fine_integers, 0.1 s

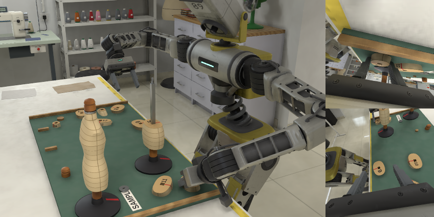R 329 -222 160, 0 74 -67, 100 0 0, 71. L 365 283 27, -7 -74 -67, 100 -9 0, 48. Base. Camera 874 1023 613, -46 -81 -38, -87 49 0
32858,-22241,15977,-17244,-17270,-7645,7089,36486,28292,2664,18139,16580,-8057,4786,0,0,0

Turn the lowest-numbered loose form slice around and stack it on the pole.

32854,-22242,15981,-17244,-17271,-7646,7089,36478,28291,2766,18083,16624,-8031,3800,1,1,1
